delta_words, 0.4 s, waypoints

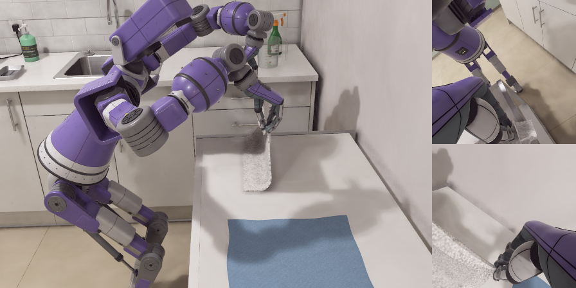R 126 498 1102, 0 100 0, 100 0 1, 0, tips 17 37 126, 23 51 126, 4 46 125, -13 47 122. L 111 509 1504, 36 93 0, 93 -36 1, 2, tips 15 -32 126, 17 -49 125, 5 -48 126, -13 -47 122. Camera 712, -1 45 89, 100 3 0

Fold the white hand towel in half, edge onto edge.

R right 60 down 50 tipaway 0t500526490i497485494m500496498r500501500 L right 50 down 50 tipleft 1 close 2t502473490i502513495m501507496r500499500
